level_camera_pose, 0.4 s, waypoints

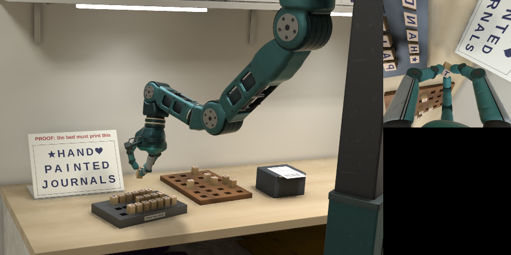R -125 550 1859, -25 88 40, -24 -46 86, 17, tips 0 -17 152, 14 8 152, -15 9 152. Base. Camera 649, 1 22 98, 100 -5 0
R469638715475588540476454586017t500500500i500500500m500500500 B500500500

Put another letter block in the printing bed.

R468637692493598521541484590003t500506498i493496497m506496497
